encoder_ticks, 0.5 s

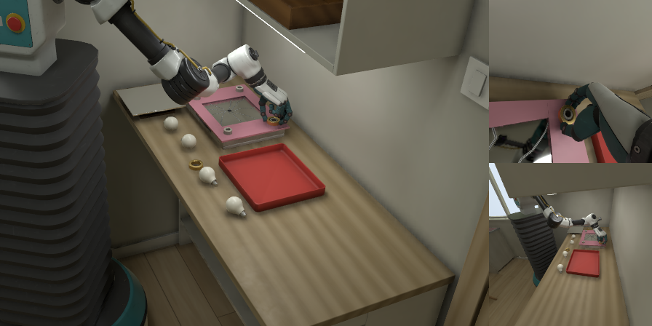R joints -6 45 80 8 -75 92, 320 -630 57, 0 0 -100, 0 -100 0, 35, tips 15 22 124, 24 71 125, 6 72 125, -10 41 61, -21 40 56. Torso joints 431. Base. Camera -1415 -756 1033, 83 10 -55, 16 -99 6
1985,2555,2954,2134,1194,3096,35,15,22,124,24,71,125,6,72,125,-10,41,61,-21,40,56,431,0,0,2048

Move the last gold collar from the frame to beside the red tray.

1955,2610,3022,2186,1150,3119,20,16,38,121,23,63,123,6,63,123,-10,42,57,-21,41,53,431,0,0,2048
